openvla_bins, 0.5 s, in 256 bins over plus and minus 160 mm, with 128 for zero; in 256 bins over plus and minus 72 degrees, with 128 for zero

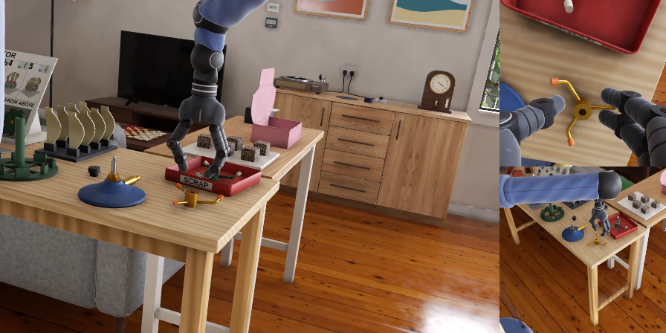R -130 1 1236, -12 96 27, 98 16 -13, 44, tips 0 -34 176, 15 32 178, -15 32 178. Base. Camera 431, 12 -96 -26

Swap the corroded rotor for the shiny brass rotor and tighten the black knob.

123 142 106 128 126 128 74 128 128 128 128 128 128 128 128 128 128 128 128
